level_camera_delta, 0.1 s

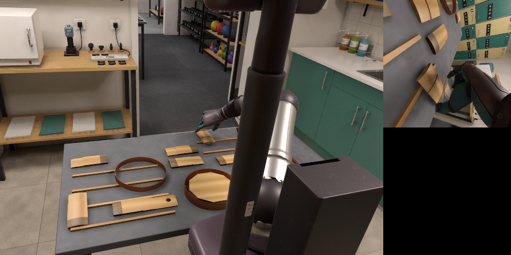R 112 682 1272, -20 80 56, -95 -1 -31, 49, tips 15 2 125, 15 90 126, 6 43 74, -10 41 66, -21 39 60. Base. Camera 729, 3 47 88, 100 -7 0

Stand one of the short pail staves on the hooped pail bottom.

R501526501500500500497t500504500i500497500m500501500r500500500l500500500 B500500500
